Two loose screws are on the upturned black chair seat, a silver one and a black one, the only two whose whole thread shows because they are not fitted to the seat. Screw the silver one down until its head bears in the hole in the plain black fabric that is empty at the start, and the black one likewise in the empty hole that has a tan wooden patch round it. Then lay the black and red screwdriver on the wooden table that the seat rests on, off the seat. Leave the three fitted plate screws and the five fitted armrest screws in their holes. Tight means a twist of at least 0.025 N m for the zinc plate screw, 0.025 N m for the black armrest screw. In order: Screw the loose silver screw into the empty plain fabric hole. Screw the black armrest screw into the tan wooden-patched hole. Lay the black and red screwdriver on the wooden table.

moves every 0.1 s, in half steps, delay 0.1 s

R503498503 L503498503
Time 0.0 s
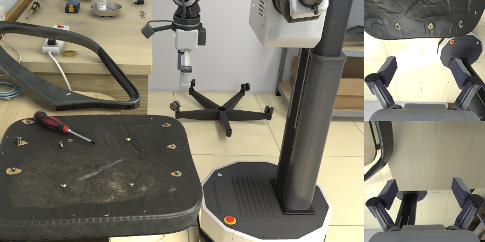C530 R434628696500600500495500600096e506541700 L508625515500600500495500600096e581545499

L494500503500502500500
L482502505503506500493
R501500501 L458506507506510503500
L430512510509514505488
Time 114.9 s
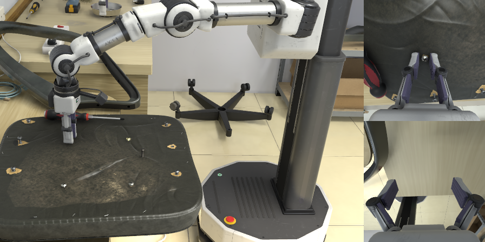C530 R434638696500600500495500600096e506550700 L433675524500600500482500402016e504594548

L506498503500618500500
L506498503499618501500
L506498503500618500500
L506498503500618500500
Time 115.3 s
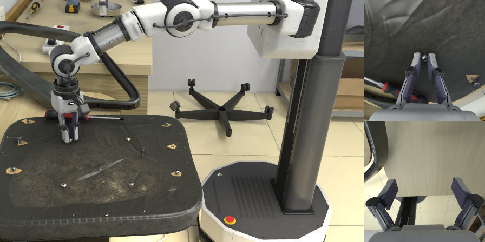C530 R434638696500600500495500600096e506550700 L433675524500600500413500451012e504594548

L506498503500620500500
L506498503500620500500
L506498503500616500500
L506498503500616500500
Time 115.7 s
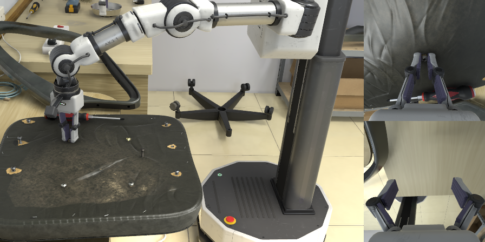C530 R434638696500600500495500600096e506550700 L433675524500600500407500537012e504594548

L504498501500618500500
L504498501500620500500
L504498504500618500500
L504498504497618500500
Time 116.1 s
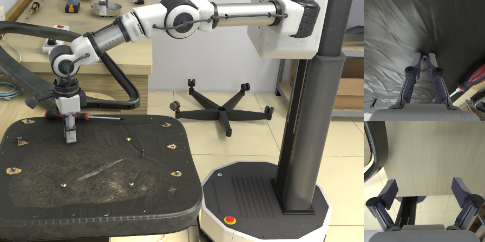C530 R434638696500600500495500600096e506550700 L433675524500600501470500595012e504595548

L504498504499618501500
L504498504500618500500
L504498504500620500500
L504498504500618500500
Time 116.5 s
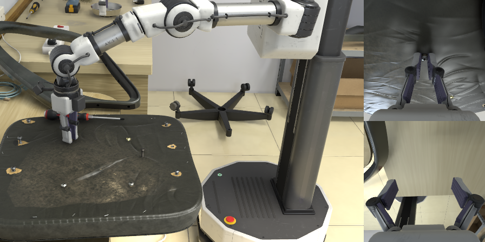C530 R434638696500600500495500600096e506550700 L433675524500600500555500584012e504594548

L504498504500618500500
L504498504500618500500
L504498504500620500500
L504498504500618500500
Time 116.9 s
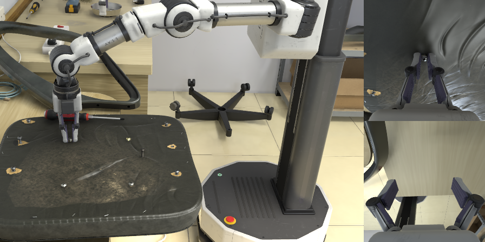C530 R434638696500600500495500600096e506550700 L433675524500600500600500510012e504594548

L504498504500616500500
L504498504500618500500
L504498504500612500500
L504498504501570501500
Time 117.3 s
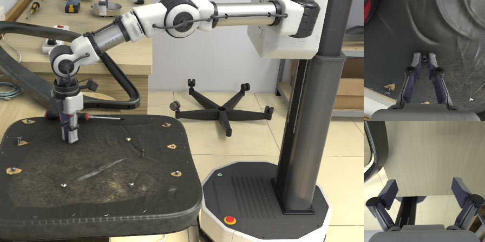C530 R434638696500600500495500600096e506550700 L433675524500600500571500430012e504594548

L506498503501524501500
hold
hold
L506498503500454500510
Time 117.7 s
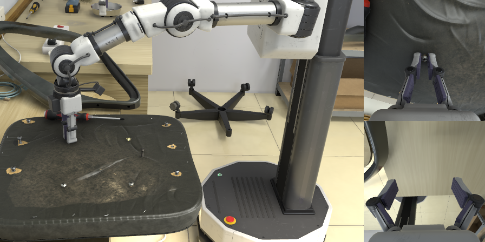C530 R434638696500600500495500600096e506550700 L433675524500600500555500417012e504594548

L506498503500408500508
L506496503500390500500
L506496503500390500500
L506496503500390500500
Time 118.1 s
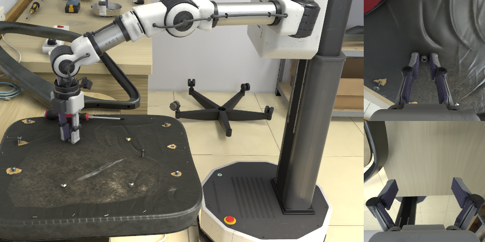C530 R434638696500600500495500600096e506550700 L433675524500600500594500466020e504594548

L504498501500390500500
L504496501500390500500
L504496504500390500500
L504496504500390500500
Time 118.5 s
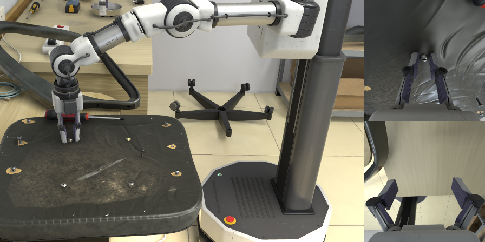C530 R434638696500600500495500600096e506550700 L433675524500600500589500546020e504594548

L506498503500390500500
L506498503500392500500
L504496501500390500500
L504496501500392500500
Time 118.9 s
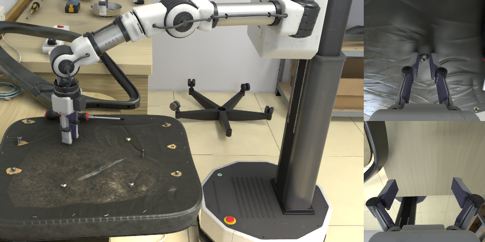C530 R434638696500600500495500600096e506550700 L433675524500600500526500597020e504594548

L506498503500390500500
L506496503500390500500
L506496503500392500500
L506496503500390500500
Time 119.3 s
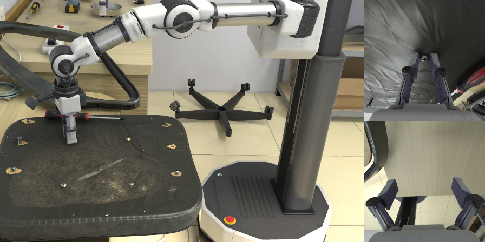C530 R434638696500600500495500600096e506550700 L433675524500600500447500585020e504595548

L506498503500390500500
L506496503500392500500
L506496503500390500500
L504496501500392500500
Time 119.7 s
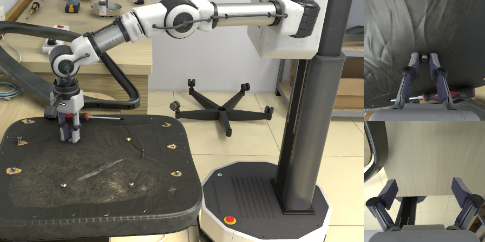C530 R434638696500600500495500600096e506550700 L433675524501600501402500518020e504595548

L504498501500392500500
L506498503499390501500
L506496503499390501500
L506496503500390500500
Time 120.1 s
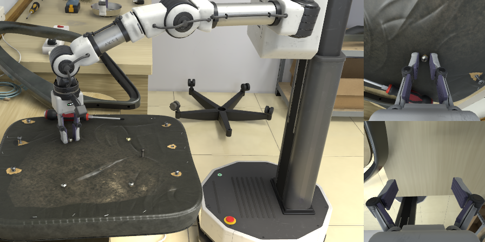C530 R433638696500600500495500600096e506550700 L433675524500600500419500441020e504594548

L504498501500390500500
L504498501500390500500
L504496504499398501500
L504496504499436501500
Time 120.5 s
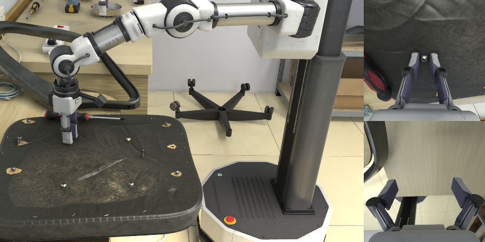C530 R433638696500600500495500600096e506550700 L433675524500600501488501401020e504594548

L506496503500478500500
L506498503500496500500
L504498501
hold
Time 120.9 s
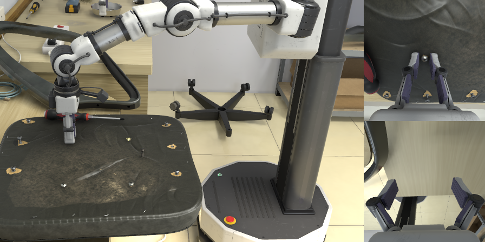C530 R434638696500600500495500600096e506550700 L433675524500600500508500400020e504593548

L506498503500510500488
L506498503500550500500
L506498503500594500500
L506496503500614500500
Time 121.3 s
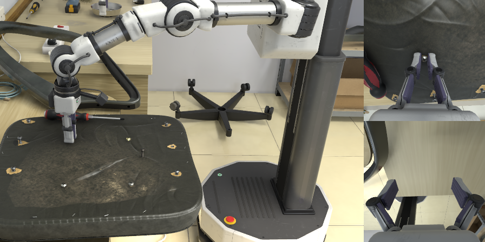C530 R434638696500600500495500600096e506550700 L433675524500600500482500402012e504594548

L504496504500618500500
L504496504500616500500
L504496504500616500500
L506496503500618500500
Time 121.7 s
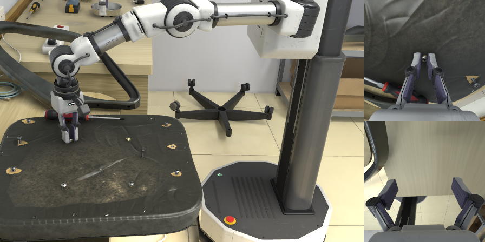C530 R434638696500600500495500600096e506550700 L433675524500600500413500451012e504594548

L506496503500620500500
L506498503500620500500
L506498503500618500500
L506496503500616500500
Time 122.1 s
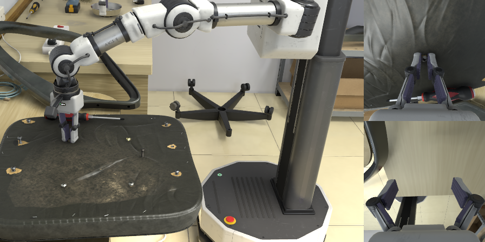C530 R434638696500600500495500600096e506550700 L433675524500600500407500537012e504595548

L506496503500616500500
L506496503500620500500
L506496503500620500500
L506496503500620500500
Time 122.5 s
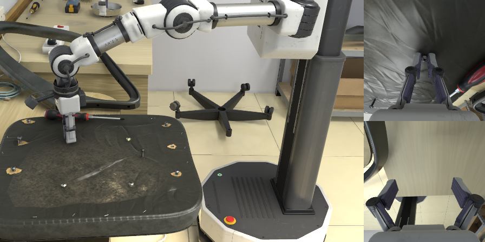C530 R433638696500600500495500600096e506550700 L433675524501600501470500595012e504595548

L506498503499618501500
L506496503499618501500
L506496503499616499500
L506496503499618499500
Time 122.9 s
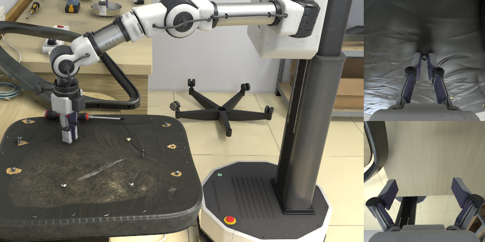C530 R434638696500600500495500600096e506550700 L433675524500600500554500584012e504594548

L506496503500618500500
L506496503500618500500
L506496503499618501500
L506496503499618501500
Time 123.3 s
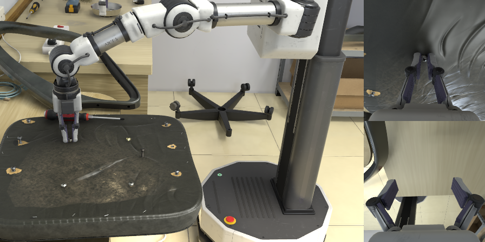C530 R434638696500600500495500600096e506550700 L433675524500600500599500511012e504595548

L506496503500618500500
L504496501500618500500
L504496501500610500500
L504496501500570500500
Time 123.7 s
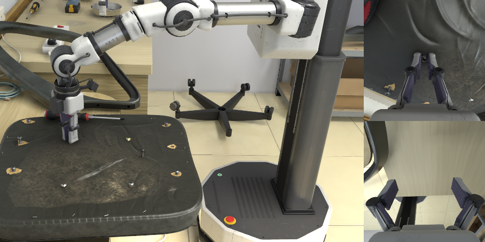C530 R434638696500600500495500600096e506550700 L433675524500600500572500431012e504593548

hold
hold
hold
L506496503499452501510
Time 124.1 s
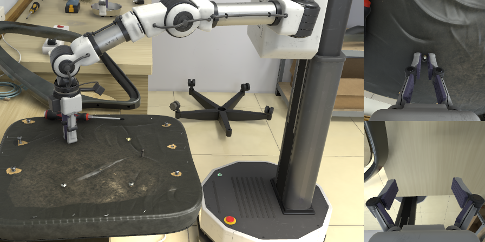C530 R434638696500600500495500600096e506550700 L433675524500600500556500417012e504594548

L506494503499402501508
L504494501500382500500
L504496501500382500500
L506498503500382500500
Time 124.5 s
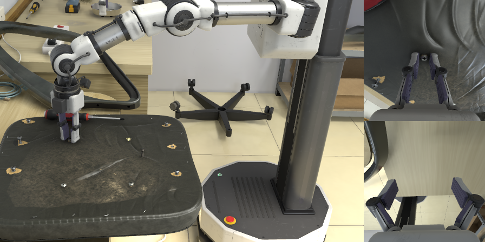C530 R434638696500600500495500600096e506550700 L433675524500600500596500472020e504593548

L504498504500382500500
L504498504500384500500
L506498503500382500500
L506496503500380500500
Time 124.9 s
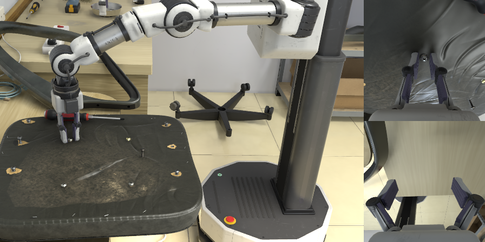C530 R434638696500600500495500600096e506550700 L433675524500600500583500556020e504594548

L506496503500382500500
L506498503500382500500
L506498503500382500500
L504496501499384501500
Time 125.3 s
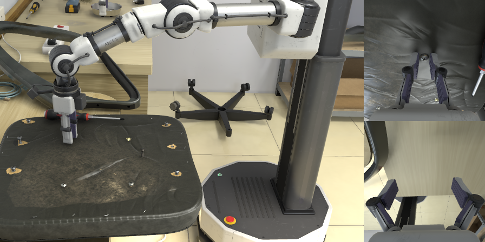C530 R434638696500600500495500600096e506550700 L433675524501600500508500600020e504595548

L504496501499382501500
L506496503500382500500
L506496503500382500500
L506496503500380500500
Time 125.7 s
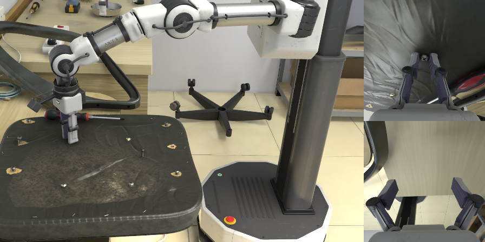C530 R434638696500600500495500600096e506550700 L433675524501600500429501570020e504595548

L506498503501380501500
L506498503500382503500
L504496501499382501500
L504496501500384500500
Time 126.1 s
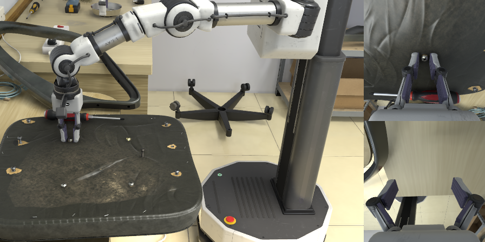C530 R434638696500600500495500600096e506550700 L433675524500600501401500489020e504594548

L506498503500380500500
L506498503500382500500
L503496503500382500500
L504496501500382500500
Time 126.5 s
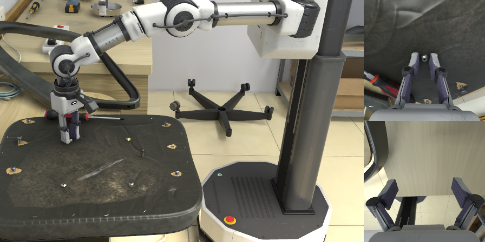C530 R434638696500600500495500600096e506550700 L433675524500600501446500416020e504594548

L506498503500390500500
L506500503499432501500
L506502503499476501500
hold
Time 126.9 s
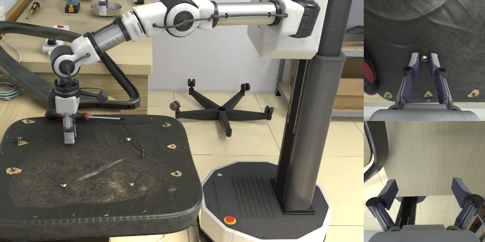C530 R434638696500600500495500600096e506550700 L433675524500600500506500400020e504594548

L506500503500500500500
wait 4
L504502501500500500490
hold
hold
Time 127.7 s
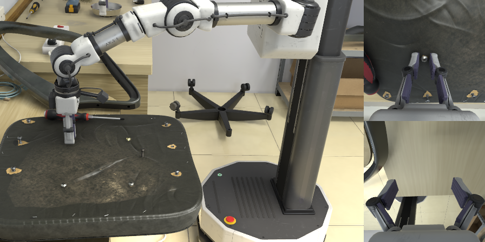C530 R434638696500600500495500600096e506550700 L433675524500600500507500400020e504594548

hold
L506504503500526500500
L506504503500568500497
L504502501500598500500
